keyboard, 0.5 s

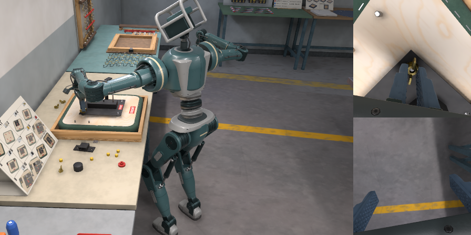R 196 844 2256, 0 100 0, -100 0 0, 110. L -490 921 1663, 1 100 0, -51 1 86, 14. Base. Camera 1030, 2 50 87, 100 -4 0

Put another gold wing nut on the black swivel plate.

L> r20 s6 q1 z16
